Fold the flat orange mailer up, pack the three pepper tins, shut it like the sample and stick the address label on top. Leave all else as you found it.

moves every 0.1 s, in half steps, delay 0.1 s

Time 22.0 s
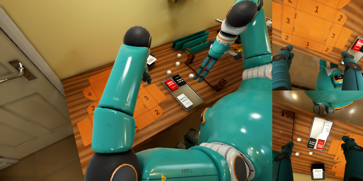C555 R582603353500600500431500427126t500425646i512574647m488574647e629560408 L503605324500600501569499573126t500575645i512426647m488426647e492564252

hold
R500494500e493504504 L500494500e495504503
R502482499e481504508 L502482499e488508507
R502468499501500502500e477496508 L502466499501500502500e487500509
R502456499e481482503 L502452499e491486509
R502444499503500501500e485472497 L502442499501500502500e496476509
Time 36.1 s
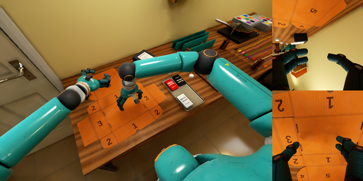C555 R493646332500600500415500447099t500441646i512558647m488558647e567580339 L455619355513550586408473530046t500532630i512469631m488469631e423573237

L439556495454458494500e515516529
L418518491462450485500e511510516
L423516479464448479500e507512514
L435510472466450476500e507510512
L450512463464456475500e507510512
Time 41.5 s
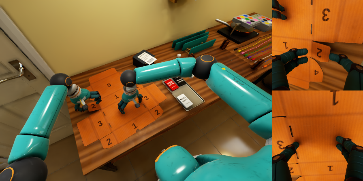C555 R493655332499600500416499446101t500440645i512557646m488560646e567585338 L442642332520597513418524448049t500536631i512469631m488469631e434589251

Rm500498500 L561490542510502480500t500494499
L556512538509500482500t500497500
Rt500502501i500507500 L546530532506500490500t500501502
L539536527t500503502
L533534523
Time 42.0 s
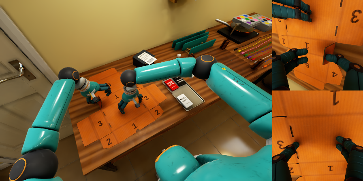C555 R493655332499600500416499446100t500441645i512557647m488559646e567585338 L456642341531593519421537450042t500528629i512469631m488469631e440592256

L526536519501500498500t500502501
L517538514t500503501
L511536509
L504524505
Ri500508500 Lt500502501
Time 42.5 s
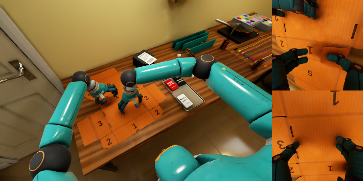C555 R493655332499600500416499446100t500441645i512558647m488558646e567585338 L462651345532593520422538451045t500531630i512469631m488469631e444596259

hold
Lt500502501
Ri500508499
hold
L496504502
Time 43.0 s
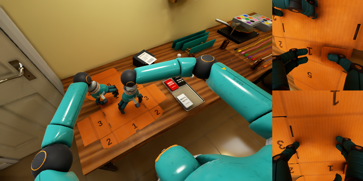C555 R493655332499600500416499446100t500441646i512558647m488558646e567585338 L462651345532593520421538451047t500533630i512469631m488469631e444596259

L496506502
hold
Ri500508499 L498504503
Lt500500501
hold
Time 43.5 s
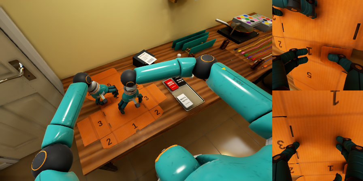C555 R493655332499600500416499446100t500441646i512558647m488558646e567585338 L462651345532593520422538451047t500533630i512469631m488469631e444596259

Ri500506499 L494490501
L488462497499500502500
Ri500498500 L480432487498500503500
Ri500494501 L472414473495500504500t500500499e464450479
Ri500494501 L468424446494500506500t500499499
